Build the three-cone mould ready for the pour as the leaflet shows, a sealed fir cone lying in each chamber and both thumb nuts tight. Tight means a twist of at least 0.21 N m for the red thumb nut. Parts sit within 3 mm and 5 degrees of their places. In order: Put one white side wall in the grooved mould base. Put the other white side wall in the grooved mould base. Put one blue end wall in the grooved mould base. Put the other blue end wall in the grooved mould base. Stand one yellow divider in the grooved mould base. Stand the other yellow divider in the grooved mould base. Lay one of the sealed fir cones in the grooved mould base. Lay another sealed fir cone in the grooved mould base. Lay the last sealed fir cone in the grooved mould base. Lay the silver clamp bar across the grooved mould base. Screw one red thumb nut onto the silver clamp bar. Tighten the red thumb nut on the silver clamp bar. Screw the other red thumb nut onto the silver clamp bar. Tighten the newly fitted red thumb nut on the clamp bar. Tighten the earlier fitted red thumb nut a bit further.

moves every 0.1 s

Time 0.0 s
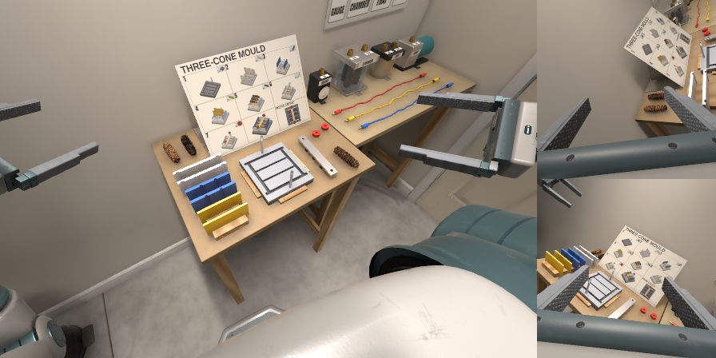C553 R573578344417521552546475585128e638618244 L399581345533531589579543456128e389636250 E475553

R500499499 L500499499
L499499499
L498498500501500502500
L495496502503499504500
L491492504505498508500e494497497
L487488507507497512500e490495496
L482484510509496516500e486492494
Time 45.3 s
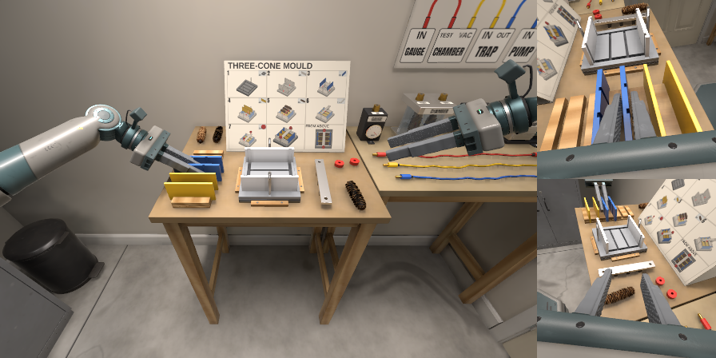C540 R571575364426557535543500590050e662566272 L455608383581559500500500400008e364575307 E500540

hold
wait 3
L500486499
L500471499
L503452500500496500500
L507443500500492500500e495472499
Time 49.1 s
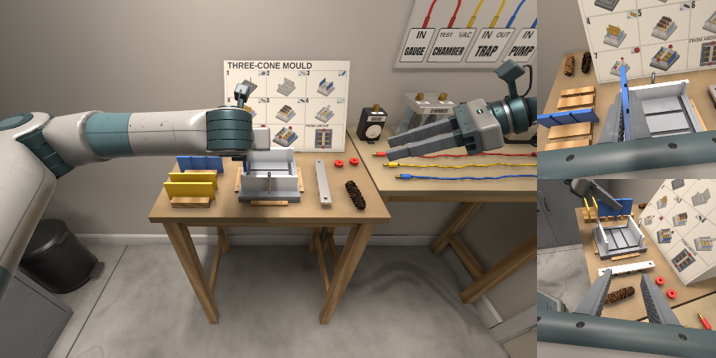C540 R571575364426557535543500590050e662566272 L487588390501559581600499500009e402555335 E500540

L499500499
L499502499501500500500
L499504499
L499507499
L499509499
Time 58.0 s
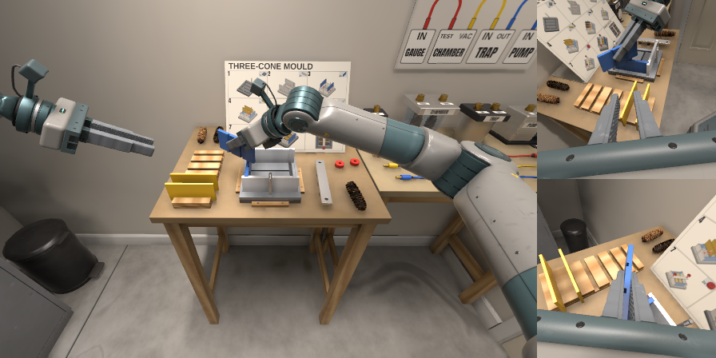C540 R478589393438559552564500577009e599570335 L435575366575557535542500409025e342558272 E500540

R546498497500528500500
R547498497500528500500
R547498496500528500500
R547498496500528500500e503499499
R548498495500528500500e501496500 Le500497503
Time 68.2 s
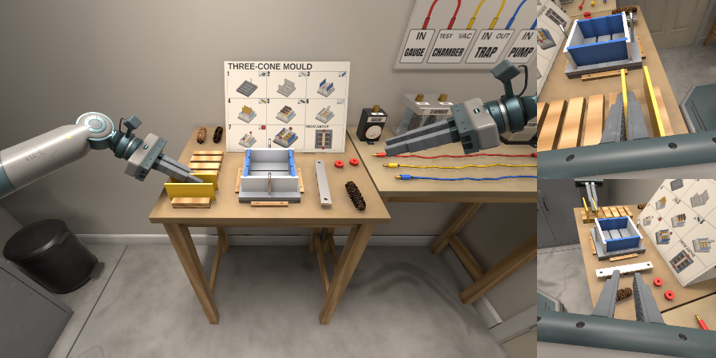C540 R571575366426557535542500591024e663561272 L456607373581559500500500400005e358573300 E500540

L505455500e503479508
L513445500
L531450503
L548462505
L563478507
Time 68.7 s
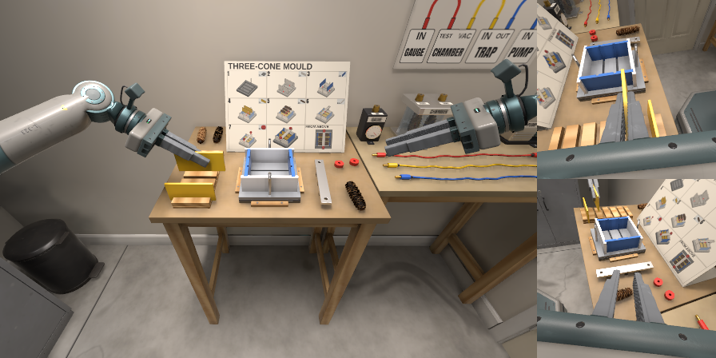C540 R571575366426557535542500591024e663561272 L465591375581559500499500400005e361565305 E500540

L570489509
L573495509e540494539
Re500497501 L574497509
L573497508
L569498508
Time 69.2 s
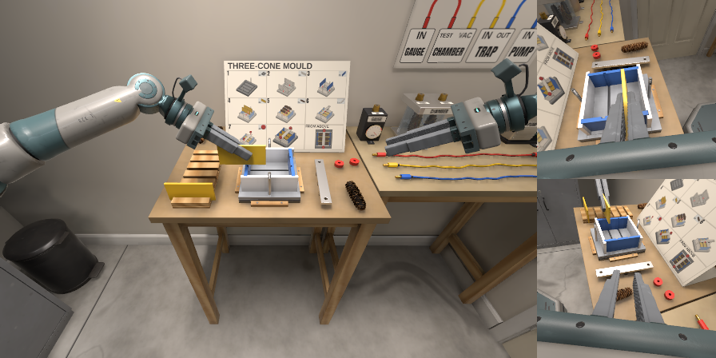C540 R571575366426557535542500591024e662560272 L493589378581559499499500400005e375562319 E500540

L559499506
L546499505
L529498503
hold
hold
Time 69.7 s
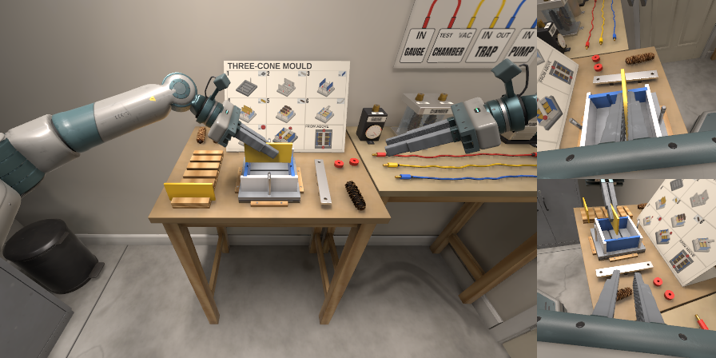C540 R571575366426557535542500591024e662560272 L508589380581559500500500400005e387561327 E500540

L501499499
hold
hold
L500501498
L500503497
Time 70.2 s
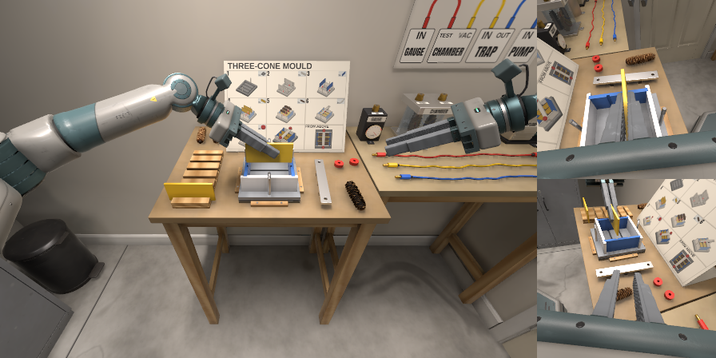C540 R571575366426557535542500591024e662560272 L508589380581559500500500400005e387561328 E500540

L500505497
L500507498
L499510499
L499512499
L499518499
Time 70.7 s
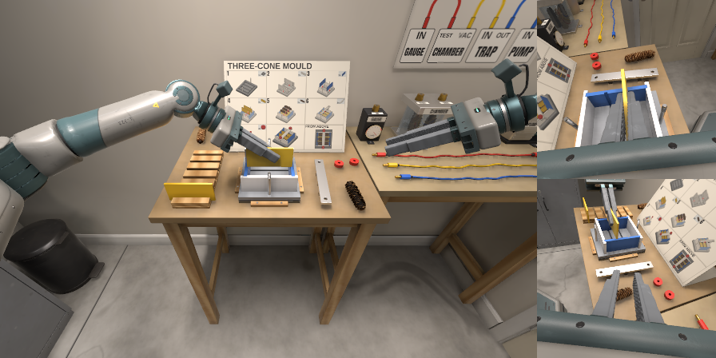C540 R571575366426557535542500591024e662560272 L508593380581559500500500400005e387563327 E500540

L499523499
L499527499
L499528499
L499525499
L499522499
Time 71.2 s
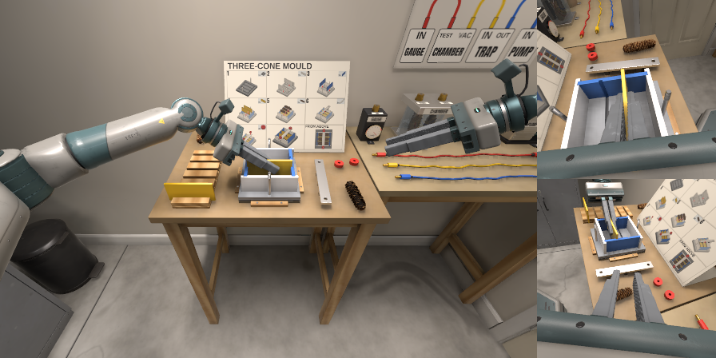C540 R571575366426557535542500591024e662560272 L508603380581559500500500400005e387569327 E500540

L499516499
L499513499
hold
hold
hold
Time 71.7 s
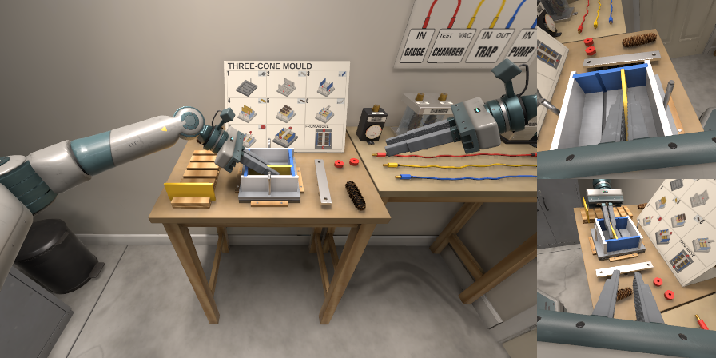C540 R571575366426557535542500591024e662560272 L508607380581559500500500400005e387572327 E500540

hold
hold
L499500499500500500516
hold
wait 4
L499486499
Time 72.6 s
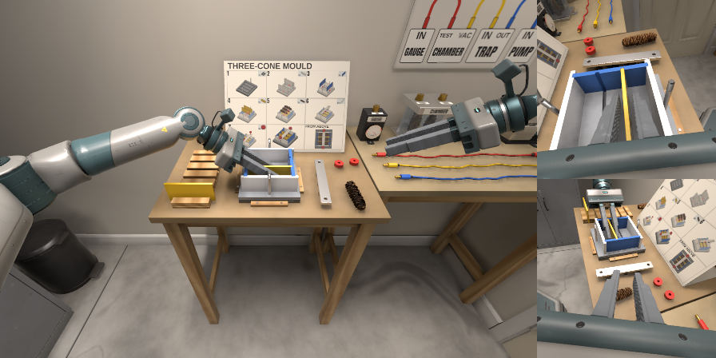C540 R571575366426557535542500591024e662560272 L508607380581559500500500400021e387572326 E500540

L499472499
L496452498
L490442496e495469500
L474445490e482471491
L456456485e468478480
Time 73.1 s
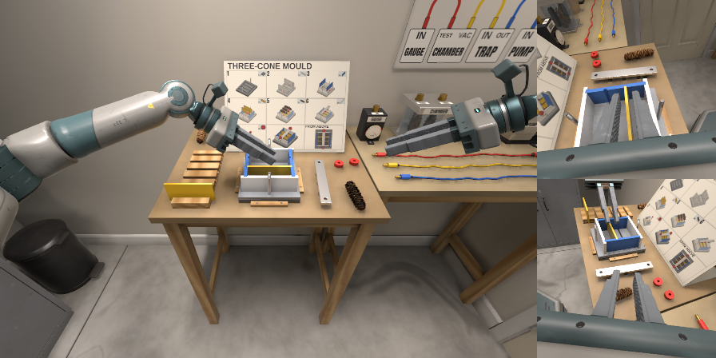C540 R571575366426557535542500591024e662560272 L504590379581559500500500400021e385563326 E500540

L440472480e456490469
L431484478e452498463
L427493476499501499500e452504459
L426498476e453506456
L425499476e456506455
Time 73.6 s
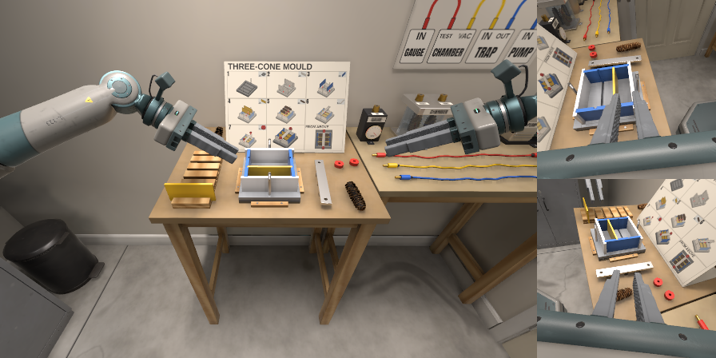C540 R571575366426557535542500591024e663560272 L479585371581558500500500400021e368561312 E500540

L426501476e459505454
L431508477e462507453
L439516479500501499500e469510458
L457526485e478511468
L475529491e488512481
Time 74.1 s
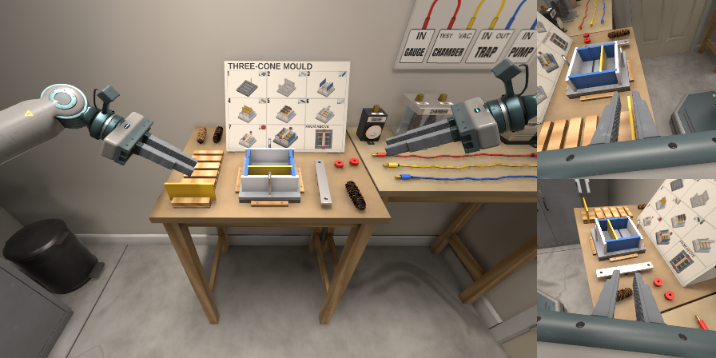C540 R571575366426557535542500591024e663560272 L456590364582557500499500400021e353564295 E500540

L489523496
L496514498
hold
hold
hold
hold
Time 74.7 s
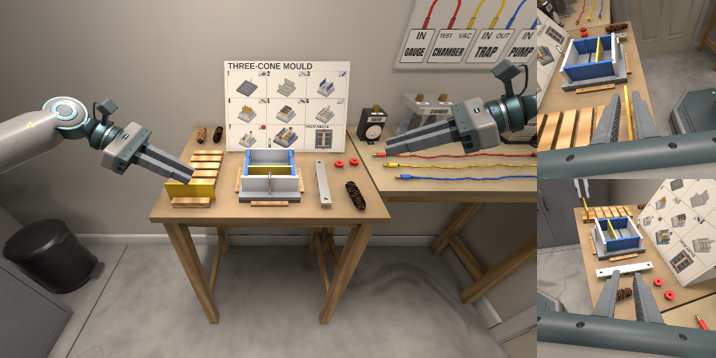C540 R571575366426557535542500591024e663560272 L454595363582558499499500400021e352566293 E500540

L503508499
L505516499500499500500
L506526499
L505531499
L503530499
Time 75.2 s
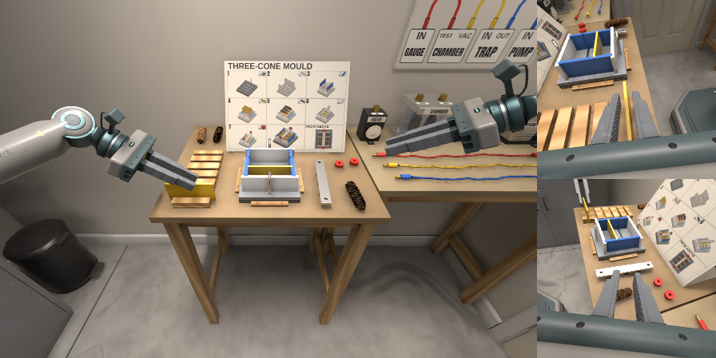C540 R571575366426557535542500591024e663560272 L455601363582558500500500400021e352569293 E500540

L502526499
L500517499
hold
hold
L500501499500500501479
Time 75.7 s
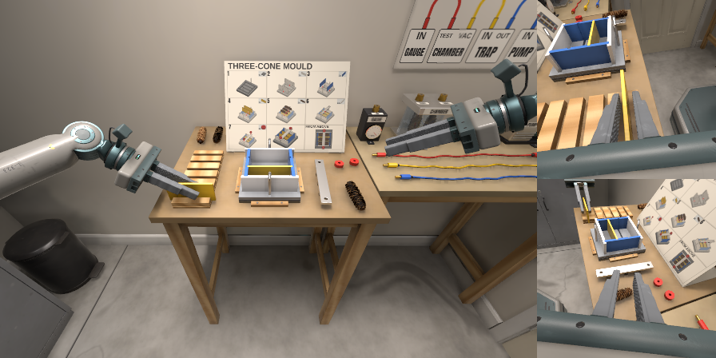C540 R571575366426557535542500591024e663560272 L456608363582557500500500400021e353572293 E500540

hold
hold
hold
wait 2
L500488499
L501476499
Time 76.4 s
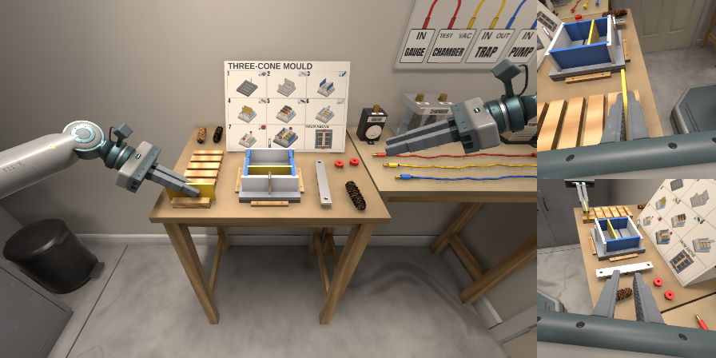C540 R571575366426557535542500591024e663560272 L456607363581558500500500400005e353571293 E500540

L504458502
L510449505
L525452512e516480526
L539462520
L552476526
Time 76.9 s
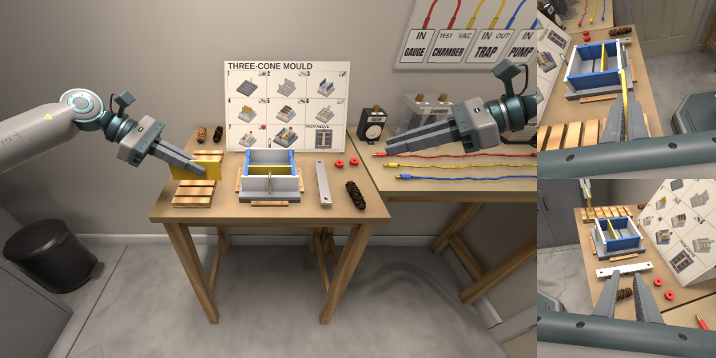C540 R571575366426557535542500591024e663560272 L464591367581558499499499400005e356565299 E500540

R500499499 L559487530
L562493532
L563496532501499499500
L563497532
L562497532
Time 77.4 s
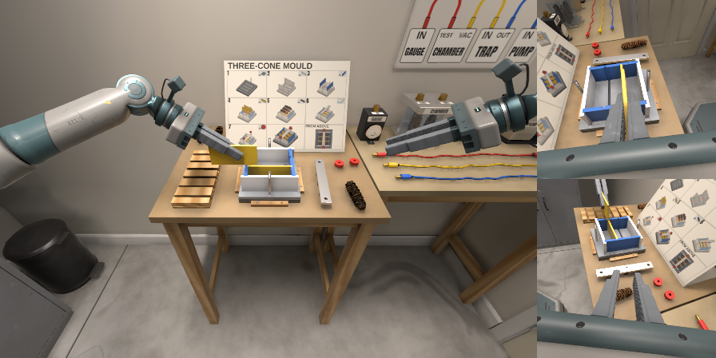C540 R571575366426557535542500591024e663560272 L487589379581558499499499400005e373564317 E500540

L560497531e553496539
L557497529e552494535
L548498524
L538499519
L523499512
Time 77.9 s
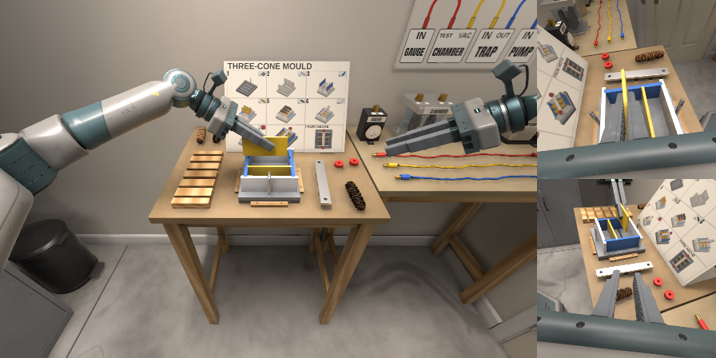C540 R571575366426557535542500591024e662560272 L506589389582558499500500400005e390563329 E500540

L512498506
hold
hold
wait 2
L499501499
L499503499
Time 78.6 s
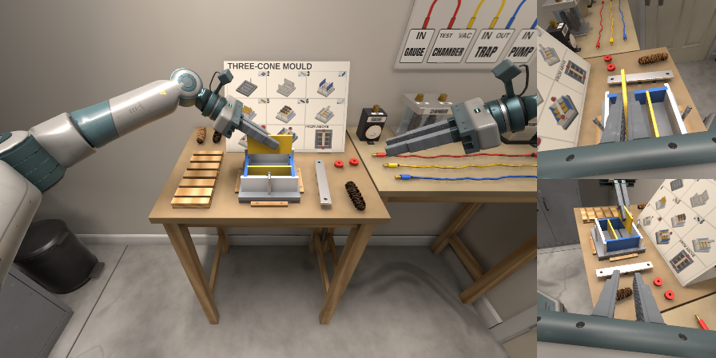C540 R571575366426557535542500591024e662560272 L508589391582558500500500400005e393562331 E500540

L499505499
L499507499
L499509499
L499512499
L499518499
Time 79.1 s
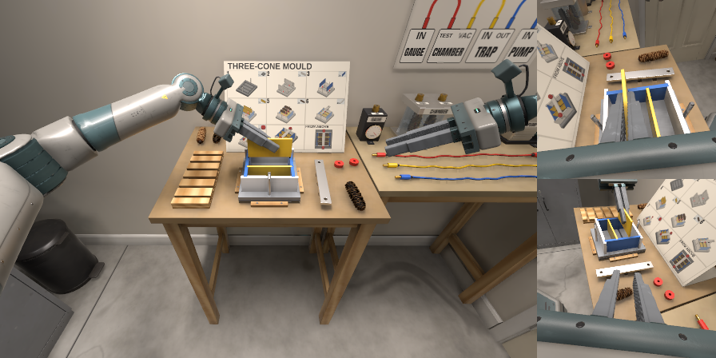C540 R571575366426557535542500591024e662560272 L508592391582558500500500400005e393564331 E500540

L499523499
L499528499
L499528499
L499526499
L499521499
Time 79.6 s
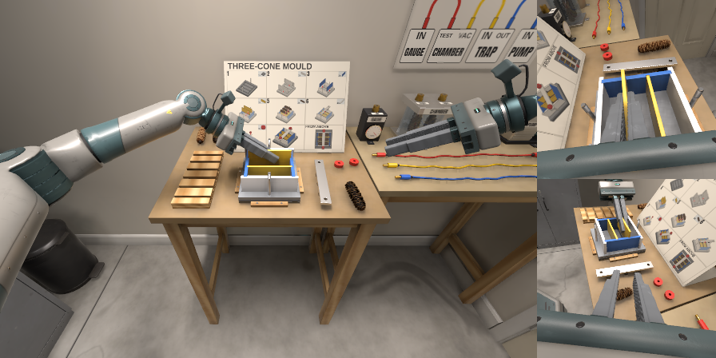C540 R571575366426557535542500591024e663560272 L508602391582558500500500400005e393570330 E500540

L499516499
L499513499
hold
L499504499
hold
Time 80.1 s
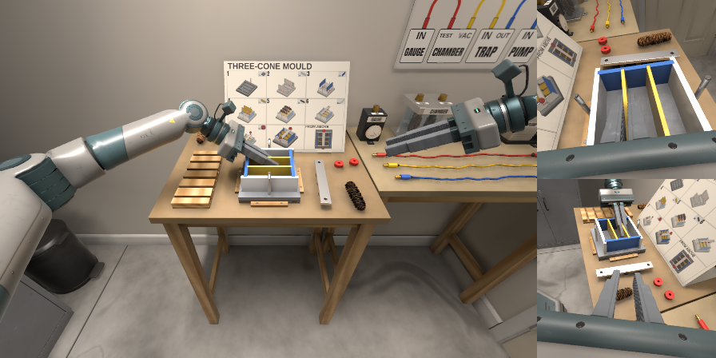C540 R571575366426557535542500591024e663560272 L508607391582558500500500400005e394573330 E500540

L499500499500500501500
hold
hold
L499500499500500500516
hold
hold
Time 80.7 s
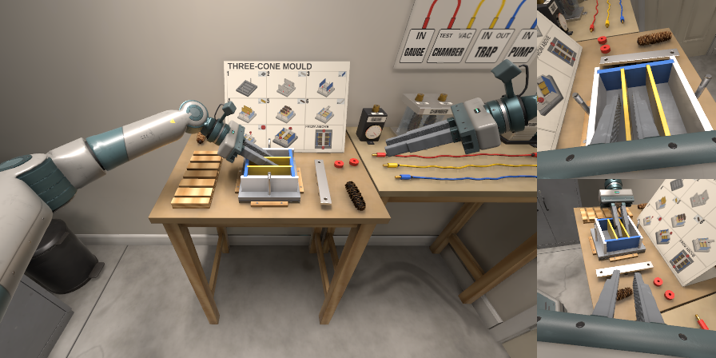C540 R571575366426557535542500591024e662560272 L508607391582558500500500400021e394573330 E500540

hold
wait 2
L499486499
L499472499
L499453499
L497442501500499500525e501466504
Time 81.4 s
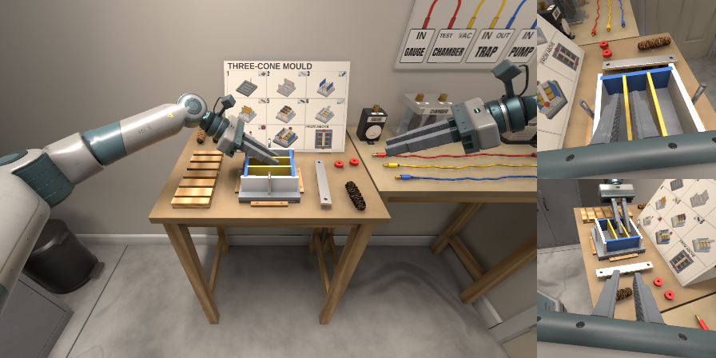C540 R571575366426557535542500591024e663560272 L508601391582558500500500400021e394570330 E500540

L490440507500494500500
L482445514500487500500
L473462521501481500500
L468477526501477499500
L465490529501475499500
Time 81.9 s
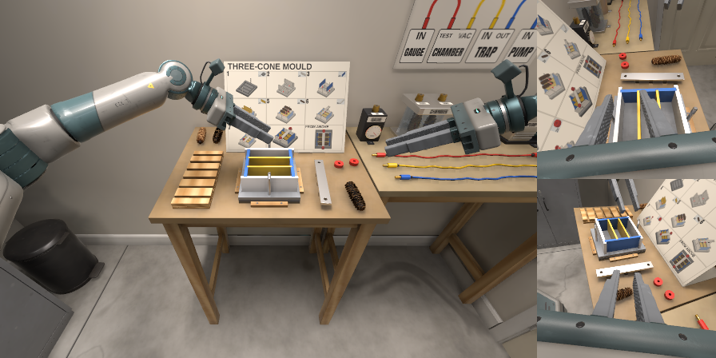C540 R571575366426557535542500591024e662560272 L502583397580558513516500401046e388557328 E500540

L463495530501474499500
L462497530501474499500
L462498530501474499500
L462498529501474499500
L461498529501474499500
